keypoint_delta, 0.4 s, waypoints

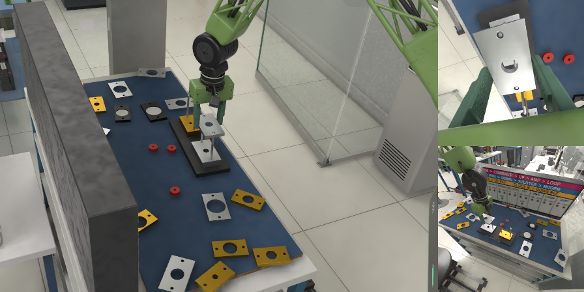R 46 832 1161, 0 100 1, -93 0 -36, 58. Base. Camera 973, 6 62 79, 100 -9 0

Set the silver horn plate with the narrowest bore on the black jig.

R500507499491500497509500504 B500500500
